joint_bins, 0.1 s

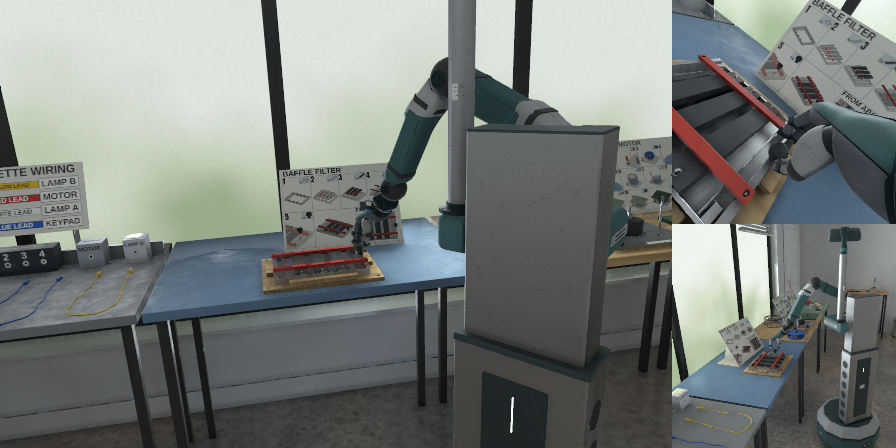R joints -80 55 96 -10 22, 138 626 67, -21 11 -97, 45 89 0, 18, tips 8 31 123, 25 63 125, 6 65 125. Torso joints 770. Base. Camera -1007 -353 573, 70 66 -27, 67 -74 -6

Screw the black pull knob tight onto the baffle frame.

128 128 128 128 128 9 128 128 128 128 128 128 128 128 128 128 128 128 128
